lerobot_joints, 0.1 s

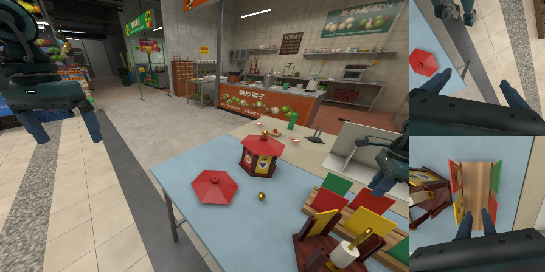R joints -14 120 -11 88 -57 68 -59, 383 -550 180, 0 1 -100, 78 -63 -1, 22. L joints 134 55 -105 97 -62 108 -137, 409 292 373, -1 0 -100, 0 100 0, 110. Torso joints 373. Base. Camera 120 -5 528, 87 -4 -48, -5 -100 0
{"right_j1.pos": -14.0, "right_j2.pos": 120.0, "right_j3.pos": -10.6, "right_j4.pos": 88.3, "right_j5.pos": -57.0, "right_j6.pos": 68.0, "right_j7.pos": -58.8, "right_grip.pos": 20, "left_j1.pos": 134.0, "left_j2.pos": 55.1, "left_j3.pos": -105.0, "left_j4.pos": 97.1, "left_j5.pos": -62.2, "left_j6.pos": 108.5, "left_j7.pos": -136.7, "left_grip.pos": 100, "t1.pos": 373.5, "forward.pos": 0.0, "left.pos": 0.0, "turn_left.pos": 0.0}

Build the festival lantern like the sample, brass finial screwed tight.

{"right_j1.pos": -21.4, "right_j2.pos": 118.9, "right_j3.pos": -7.1, "right_j4.pos": 77.6, "right_j5.pos": -54.3, "right_j6.pos": 69.3, "right_j7.pos": -56.2, "right_grip.pos": 20, "left_j1.pos": 134.0, "left_j2.pos": 55.1, "left_j3.pos": -105.0, "left_j4.pos": 97.1, "left_j5.pos": -62.1, "left_j6.pos": 108.5, "left_j7.pos": -136.7, "left_grip.pos": 100, "t1.pos": 373.5, "forward.pos": -0.1, "left.pos": 0.0, "turn_left.pos": 0.0}
